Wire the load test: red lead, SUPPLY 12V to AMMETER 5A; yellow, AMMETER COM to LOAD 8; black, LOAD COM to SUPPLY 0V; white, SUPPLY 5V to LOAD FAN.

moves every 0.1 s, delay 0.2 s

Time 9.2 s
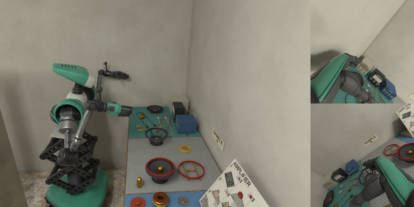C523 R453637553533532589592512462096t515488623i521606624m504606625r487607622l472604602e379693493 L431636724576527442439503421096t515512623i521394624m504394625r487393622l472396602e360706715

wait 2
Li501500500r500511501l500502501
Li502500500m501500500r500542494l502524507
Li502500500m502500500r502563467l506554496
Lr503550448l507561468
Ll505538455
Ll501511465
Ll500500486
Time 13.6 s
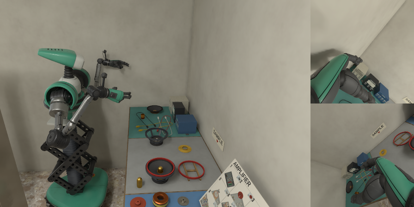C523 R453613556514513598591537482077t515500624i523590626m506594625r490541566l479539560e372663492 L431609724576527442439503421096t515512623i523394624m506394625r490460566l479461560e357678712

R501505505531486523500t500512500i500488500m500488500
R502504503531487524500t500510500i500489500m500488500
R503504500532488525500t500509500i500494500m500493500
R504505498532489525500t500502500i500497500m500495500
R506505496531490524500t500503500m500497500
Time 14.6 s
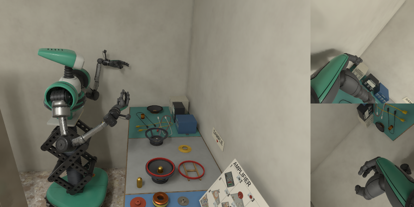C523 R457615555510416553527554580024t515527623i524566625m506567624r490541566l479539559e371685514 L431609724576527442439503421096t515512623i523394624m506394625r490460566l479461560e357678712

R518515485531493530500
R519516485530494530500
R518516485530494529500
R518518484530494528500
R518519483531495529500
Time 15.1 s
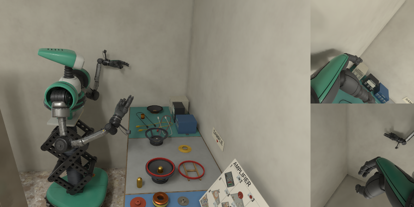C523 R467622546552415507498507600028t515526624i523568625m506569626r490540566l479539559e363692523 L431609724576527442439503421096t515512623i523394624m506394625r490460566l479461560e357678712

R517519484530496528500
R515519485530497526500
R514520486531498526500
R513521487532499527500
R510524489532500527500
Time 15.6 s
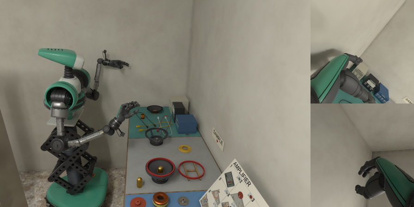C523 R478634536587456477499451587029t515525624i523568625m506569626r490540566l479539559e356693526 L431609724576527442439503421096t515512623i523394624m506394625r490460566l479461560e357678712

R508526492532501527500
R505528496532501527500
R503529501532501527500
R499530506529500526500
R497528509526500524500
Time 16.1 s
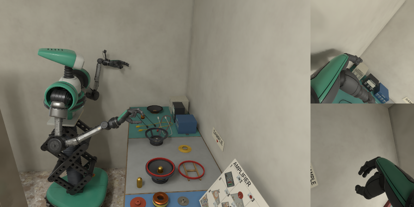C523 R483647531594511469527419552029t515525624i523568625m506569626r490540566l479539559e353692523 L431609724576527442439503421096t515512623i523394624m506394625r490460566l479461560e357678712

R496523510520500520500
R496517510514499514500
R497509506507499508500
hold
hold
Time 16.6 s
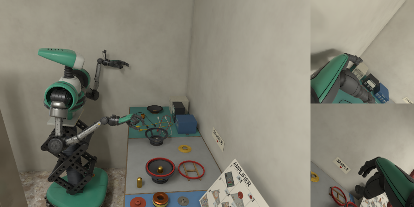C523 R482664536579560488561422512029t515525624i523568625m506569626r490540566l479539559e355691522 L431609724576527442439503421096t515512623i523394624m506394625r490460566l479461560e357678712

R500500499500500500500
L501502498t500497501i500506501m500503500
L507512491500500497500t500492501i500511501m500508500
L513524482500501495500t500488501i501514501m500512500
L519533475502501494500t500488500i501512500m500512500
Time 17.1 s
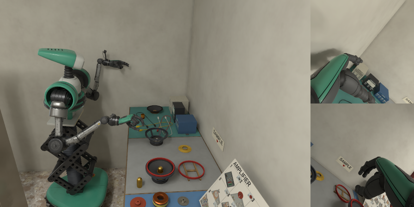C523 R481665537577563490564424511029t515525624i523568625m506569626r490540566l479539559e355691522 L431610723577527442439504421096t515511623i523399625m506396625r490460566l479461560e357679712

L522537471504501495500t500489500i500511500m500512500
L524540469506501498500t500488500i500511500m500512500
L525542467508501501500t500486500i500512500m500512500
L526544465511502503500t500488500i500512500m500512500
L527544464513502506500t500490500i500511500m500512500
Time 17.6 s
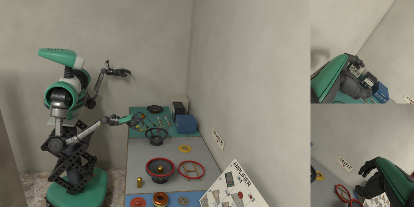C523 R481665537577563489564424511029t515525624i523568625m506569626r490540566l479539559e355691522 L442628709577526442437513423059t515491624i524418626m506415625r490460566l479461560e353692693

L527543465515502509500t500491500i500506500m500510500
L528543465516503511500t500498500i500503500m500505500
L528543464517504513500t500497500m500503500
L529543464518504515500t500499500i500502500
L529542463519504516500t501490498i499505498m500505498r500499498l500500498
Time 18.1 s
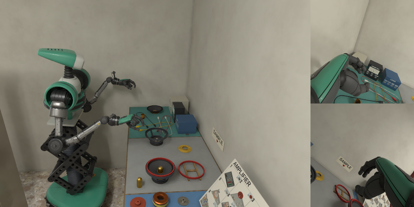C523 R481665537577563489564424511029t515525624i523568625m506569626r490540566l479539559e355691522 L456653690569550448431523431033t515479624i524431626m506430625r490460566l479461560e346695684

L529542463519504517500t500499500i500501500m500501500r500499500l500500499
L529543463519505518500t500499500i500498500m501499500
L529542463519505518500t499502501r500500501l500500501
L528540464518506517500
L526538466516506516500
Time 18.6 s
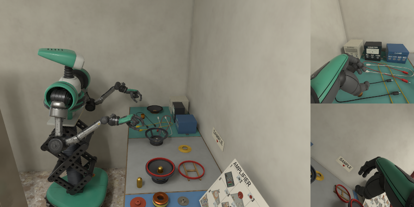C523 R481665537577563489564424511029t515525624i523568625m506569626r490540566l479539559e355691522 L471677672546583467420522445028t515475624i524432625m506432625r490459566l479461559e358693687

L523535469513505515500
L521532471512505513500
L519529474510505511500
L518527477508504510500
L515523479506503508500e523490491
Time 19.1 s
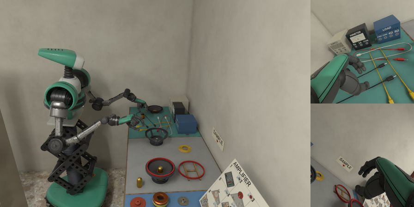C523 R481665537577563489564424511029t515525624i523568625m506569626r490540566l479539559e355691522 L482696657519598488410512457029t515475625i524431625m507431625r490460566l479461560e377689682

L512519483505503506500e520489498
L507511491504502503500e512492501
L503503497501501501500
hold
hold
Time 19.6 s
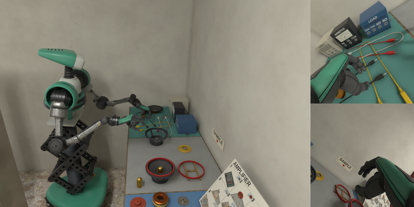C523 R481665537577563489564424511029t515525624i523568625m506569626r490540566l479539559e355691522 L488706649507600498408506462029t515475625i524431625m507431625r490460566l479461560e388684678

L503508492500499500500e503498500
L506517485e507495500
L506521483500499500500e509494500
L505520486500498500500e508494500
L503519492e504497499
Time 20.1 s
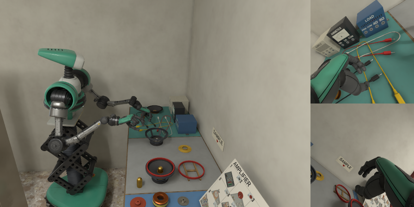C523 R481665537577563489564424511029t515525624i523568625m506569626r490540566l479539559e355691522 L489711645507600498408505461029t515475625i524431625m507431625r490460566l479461560e389683677

L502518496
L500515499
L499511500500500500500
L500505500
L500502500
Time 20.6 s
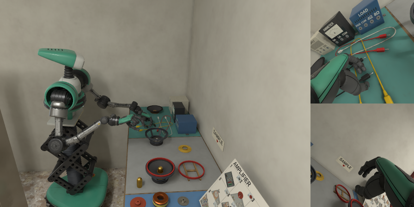C523 R481665537577563489564423511029t515525624i523568625m506569626r490540566l479539559e355691522 L491720642507600498409505460029t515475625i524431625m507431625r490460566l479461560e391682677

hold
hold
L500502500t501501500
L500503500
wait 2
L500503501t501498500i500502500m500502500
L499502501t501496500i500504500m500504500
Li500504500m500504500
L500502501t500495500i500504500m500504500
Lt500495500i500504500m500504500
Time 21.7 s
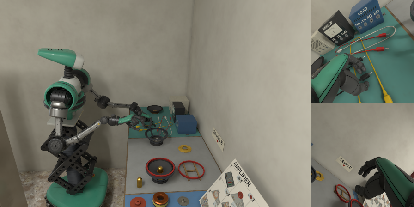C523 R481665537577563489563423511029t515525624i523568625m506569626r490540566l479539559e355691522 L490720642507600498409505460027t515475624i524433625m507433625r490460566l479461560e391682677

Lt500494500i500504500m500504500
Lt500493499i500505500m500505500
Lt500492499i500505500m500505500
Lt500493499i500505500m500505500
Lt500494500i500505500m500505500
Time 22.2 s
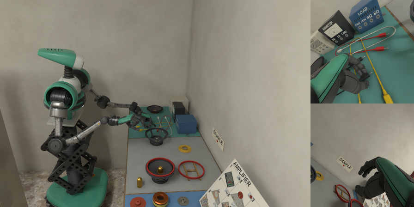C523 R481665537577563489563423511029t515525624i523568625m506569626r490540566l479539559e355691522 L490720642507600497409505460017t515472625i524439625m507439625r490460566l479461560e391682677

Lt500499500i500505500m499500500
Lt501490497i499504498m499504498r500500499l500500499
Lt502480493i498507497m499508496r500500497l501500497
L500501501t503472489i497510495m499511494
L500493501i498511495r500500497l501499497
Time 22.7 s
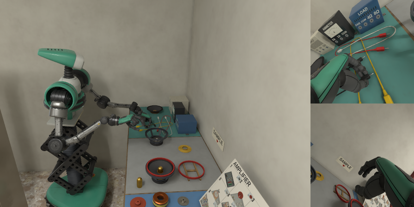C523 R481665537577563489563423511029t515525624i523568625m506569626r490540566l479539559e355691522 L490720642507600498409505460010t515469625i524444626m506443626r490460566l479461560e391682677

L500484501i498513495m499512494r500500497l501500497
L500474501t502475490l500500498
L498468503499500500500r500500497l500500498
L494464510496502501500
L488464518492504503500r500500497l500499498
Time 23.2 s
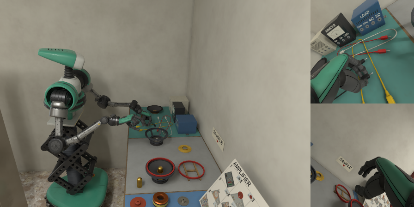C523 R481665537577563489564424511029t515525624i523568625m506569626r490540566l479539559e355691522 L490715643507600498409505460007t515466624i524444625m505444625r491460561l479461555e391681677

L482465527488506504500
L477467533484506504500e484499533
L475470538483506503500r499499498l500499499
L474473540482506503500
L474474541482505502500
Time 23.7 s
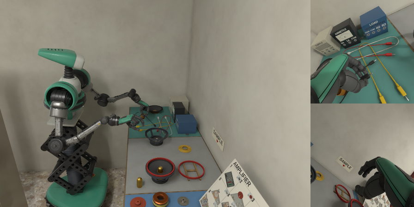C523 R481665537577563490564423511029t515525624i523568625m506569626r490540566l479539559e355691522 L483697652502598481406495466007t515467624i524444625m505444625r491460558l479460552e388680688

L474475542483504501500r500498499l500499499
L475475543485502500500
L477475543486500499500
L478476543488499498500
L478479542489499498500
